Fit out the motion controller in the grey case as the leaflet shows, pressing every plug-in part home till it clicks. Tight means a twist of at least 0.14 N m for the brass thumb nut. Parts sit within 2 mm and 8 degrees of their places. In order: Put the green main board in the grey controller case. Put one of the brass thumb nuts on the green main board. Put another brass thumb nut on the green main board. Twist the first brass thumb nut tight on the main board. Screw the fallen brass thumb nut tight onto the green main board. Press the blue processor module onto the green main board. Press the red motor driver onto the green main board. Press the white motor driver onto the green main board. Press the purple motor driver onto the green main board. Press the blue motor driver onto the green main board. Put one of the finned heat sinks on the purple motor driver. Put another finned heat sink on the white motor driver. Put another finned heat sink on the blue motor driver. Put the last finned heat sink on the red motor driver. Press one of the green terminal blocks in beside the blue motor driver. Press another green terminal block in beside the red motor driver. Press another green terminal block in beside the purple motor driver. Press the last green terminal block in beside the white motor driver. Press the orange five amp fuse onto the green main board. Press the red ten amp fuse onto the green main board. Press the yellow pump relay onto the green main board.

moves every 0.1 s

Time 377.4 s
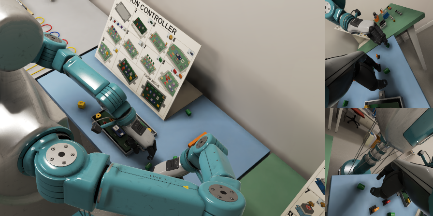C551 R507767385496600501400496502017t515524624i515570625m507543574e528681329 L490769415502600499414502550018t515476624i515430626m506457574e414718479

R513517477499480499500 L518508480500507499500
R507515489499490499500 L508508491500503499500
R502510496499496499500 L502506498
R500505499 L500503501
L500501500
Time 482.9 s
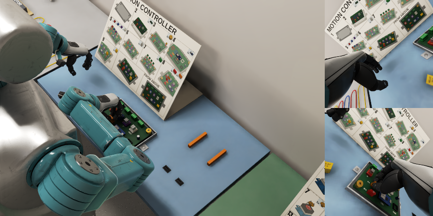C551 R461771455508600505576490564000t516539623i521554625m504553625e483727379 L430761501494600498426494433036t515479624i521428625m505427625e346685492

Ri498478488
Rt505534482i499477488m501488494
hold
hold
R500503499
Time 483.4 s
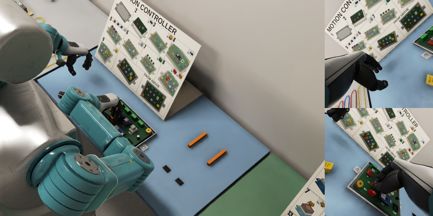C551 R460771455508600505576491564000t515540623i520554625m502553625e483727379 L430761501494600498426494433036t515479624i521428625m505427625e346685492

R500505499
R500507499
R500509498
R500511498
R501513498
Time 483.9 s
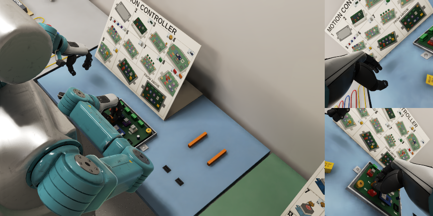C551 R460772455509599506576490564000t515540623i520554625m502553625e483728379 L429761500494600498426494433036t515479624i521428625m505427625e346685492

R501513498
R501512498
R501508499e503499500
R501504499
R501503499
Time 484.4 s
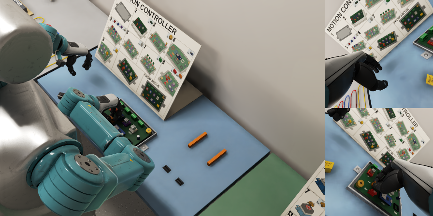C551 R460772455509599505576490564000t515540623i520553625m502553625e484727380 L430761501494600498426494433036t515479624i521428625m505427625e346685492

hold
hold
R501502499t502518493i500488495m502494497
R501501499t500499500i500499500m500499500
Ri500501500m500501500
R501501500t500499500i499502500m499502500
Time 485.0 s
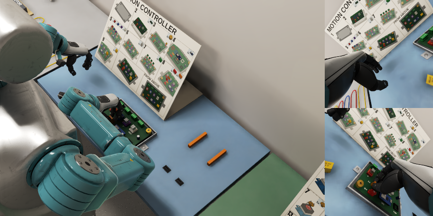C551 R460772455508600505576491564002t515537624i520555625m502553625e484727380 L430761501494600498426494433036t515479624i521428625m505427625e346685492

R501500500t500499500i499502500m500503500
R501498500t500499500i500503500m499504500
Rt500495500i500505500m499509500
Rt500495500i501505500m501510500
Rm503505500
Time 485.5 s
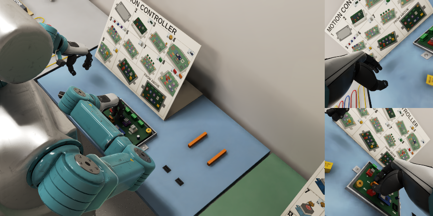C551 R461771455508600505577491564012t515533624i520560625m501560624e484727380 L430761501494600498426494433036t515479624i521428625m505427625e346685492

Rt500499500m503504501
Rt500499501m502504502
Rm502504503
hold
R499498501t499499500m502505503
R499496501
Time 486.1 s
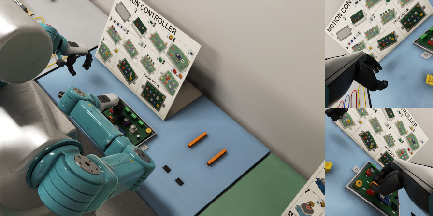C551 R461770455508600505577490563014t515533624i521562625m505561625e484727380 L430761501494600498426494433036t515479624i521428625m505427625e346685492

R500494501500499501500t500498500
R500494500
R500497499501499501500t501500500m499499499
Rt500501500m498498499
R500501500500499500500m498498499
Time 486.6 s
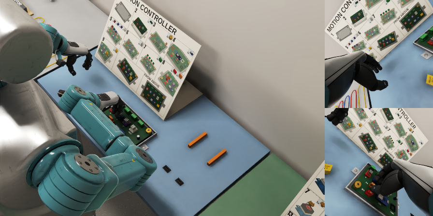C551 R461769455507600506576491564016t515531624i521562625m505564626e485727379 L430761501494600498426494433036t515479624i521428625m505427625e346685492

hold
hold
R499500500t500501500m500498500
R499499501500499500500t500505500i500496500m500494500
R499500501
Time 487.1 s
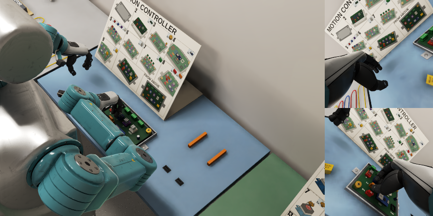C551 R460768455507600506575491566010t515534624i521560625m504559626e485727379 L430761501494600498426494433036t515479624i521428625m505427625e346685492

Rt500505500i500495500m500494500
R500501500t500504500i500495500m500494500
R500501500t500504500i500495500m500494500
R500503500t500504500i500495500
R500506499t500502500i500498500m500499499
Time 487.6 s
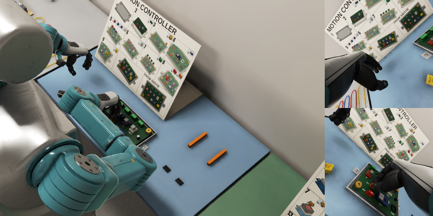C551 R460769455507600506575491566000t515540625i521553626m504551626e485727379 L430761501494600498426494433036t515479624i521428625m505427625e346685492

R499508498t500505498i500497498m501498498
R500510498i500497498
R500510498
R501511498
hold
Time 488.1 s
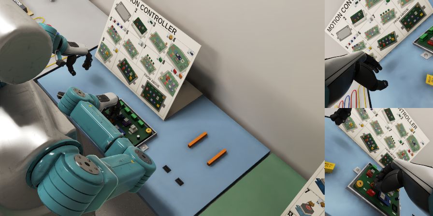C551 R460770455507600507575490566000t515541624i521552625m504552624e485727379 L429761500494600498426494433036t515479624i521428625m505427625e346685492

hold
R501507499
R501503500
R501503500
hold
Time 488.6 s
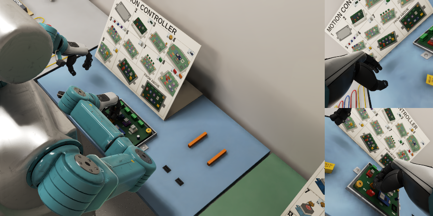C551 R460770455507600506575491566000t515541624i521552625m505552624e485727379 L430761501494600498426494433036t515479624i521428625m505427625e346685492

hold
R501506499
R501508499
R501509498
R501511498
R501512498
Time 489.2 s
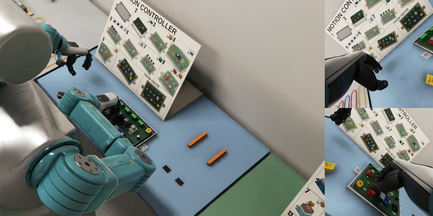C551 R460770455507600507575490566000t515541624i521552625m505552624e484727379 L429761500494600498426494433036t515479624i521428625m505427625e346685492

R501513498
R501513498
hold
hold
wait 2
R501509498
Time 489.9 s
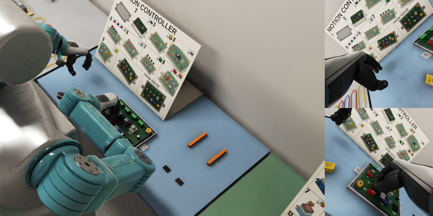C551 R460770455507600507575490566000t515541623i521552625m504552624e484727379 L429761500494600498426494433036t515479624i521428625m505427625e346685492

R501506498
R502504499
R502503499
R502503500
R503503500
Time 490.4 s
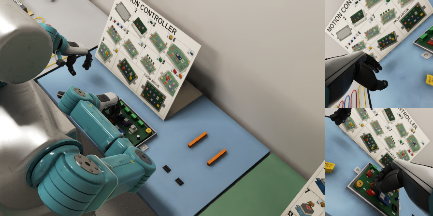C551 R460770455507600506575491566000t515541624i521552625m505552625e484727379 L429761501494600498426494433036t515479624i521428625m505427625e346685492

R503503501
hold
R503504500
R503504500
Re503498501
